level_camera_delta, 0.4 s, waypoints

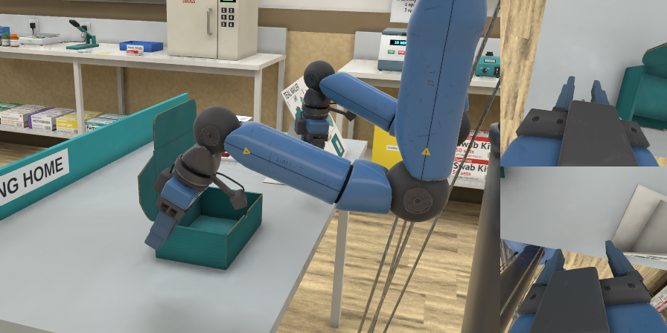R 164 431 1377, -3 99 12, -17 -12 98, 80. L -146 421 893, -44 89 12, 25 0 97, 34. Base. Camera 546, 1 31 95, 100 -2 0

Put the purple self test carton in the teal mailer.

R501501502500500500500 L501499502500500500500 B484444597
